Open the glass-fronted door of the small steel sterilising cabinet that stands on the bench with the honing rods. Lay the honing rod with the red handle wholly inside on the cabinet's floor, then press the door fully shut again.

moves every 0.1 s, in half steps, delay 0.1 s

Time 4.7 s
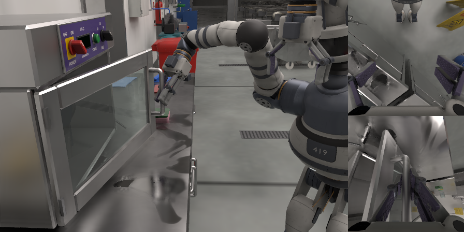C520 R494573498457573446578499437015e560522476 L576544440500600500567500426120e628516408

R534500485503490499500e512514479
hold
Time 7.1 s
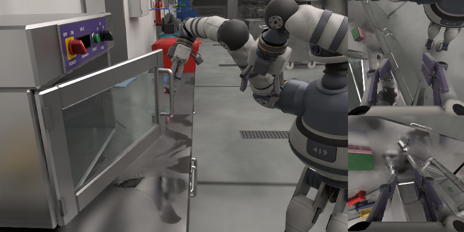C520 R495572528466586460507461408038e542524491 L554557452496580560586534461065e615535395

R448518546473562477496e455518551 L411534547565464487493
R447518544470560478500e461518551 L411530547563464486500
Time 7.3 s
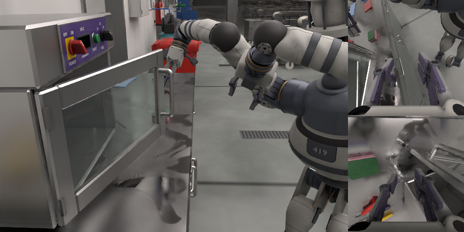C520 R488574534465585459479451415034e537526497 L543561458490562578592536483050e611543393

R447520542469558480500e465518553 L411530547561462485500
R447518542469556481500e469516552 L410526549562462483500
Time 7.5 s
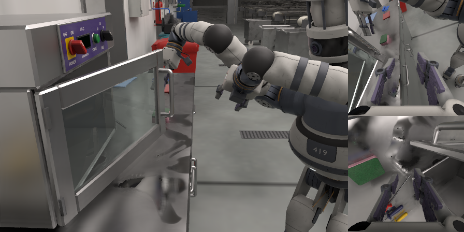C520 R483576538464583458459445427034e533528502 L534564462483545587595533502050e607552392

R450516541469554481500e472518551 L410526551561460481500
R451516539469554481500 L407526556559460480500
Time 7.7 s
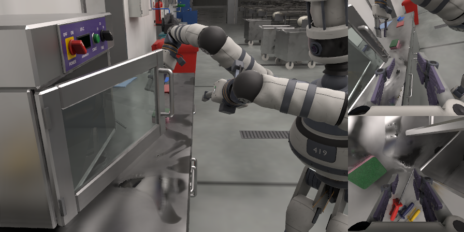C520 R478577542462581456443442442034e530529508 L525566467474528592595524520050e603560393

R451518539469554481497 L406524566557458479500
R451516539467552481500 L413518576547460484500
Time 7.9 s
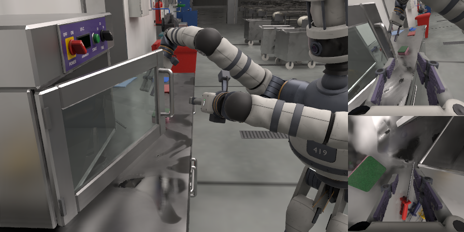C520 R474578545460580455433441455034e528531513 L518568472466516593594515532050e600568396

R453516540467552481500 L425514583533464487500
R458514537470546484500 L442508583517472494500
